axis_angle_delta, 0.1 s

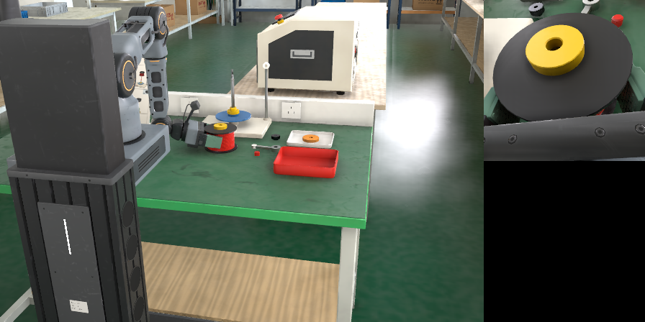R 455 -162 38, 30 -92 -25, -95 -30 0, 94. Base. Camera -1170 -646 651, 90 22 -38, 23 -97 -2

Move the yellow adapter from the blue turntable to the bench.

position: -0.2 0.5 0.1
base: 0.0 0.0 0.0
